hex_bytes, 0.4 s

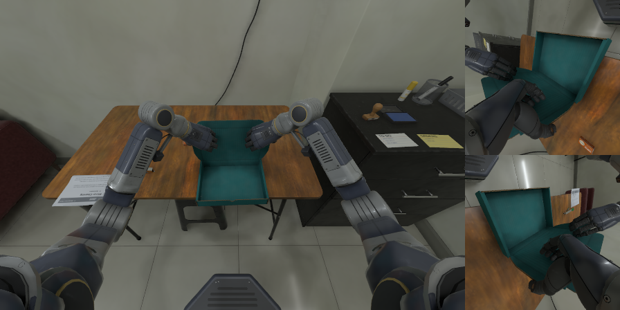R 113 458 473, 8 76 64, -91 32 -27, 61, tips 17 5 124, 21 81 125, 4 83 125, -12 80 121, -26 83 109. L -123 457 462, -15 76 63, -93 -32 18, 58, tips 17 -7 124, 21 -78 125, 4 -82 125, -13 -79 122, -27 -82 109. Base. Head 0 48. Camera 638, 0 75 67, 100 0 0

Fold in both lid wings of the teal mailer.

8028D57A89278AE97B6A47FC7B58017FF80F8008008108008008008008008008008037317AC6D18AF68168E7F284C8068007D08008017F080D800800800800800800800800800800800
